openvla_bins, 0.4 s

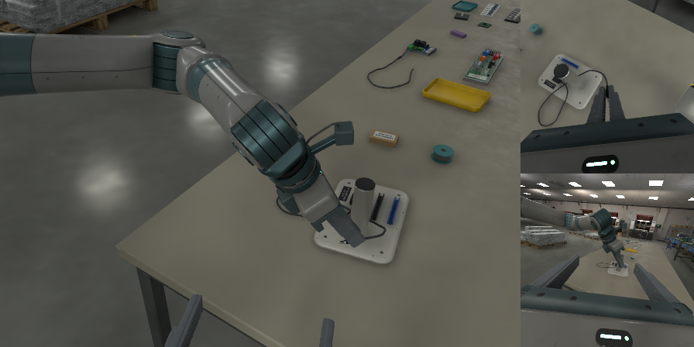R -1 154 508, 20 -54 82, 98 14 -15, 128. L 148 97 785, 55 57 61, 24 59 -77, 8. Camera 1465, 0 -80 -60

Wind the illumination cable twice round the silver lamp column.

128 128 129 128 128 128 255 86 98 169 129 144 146 0
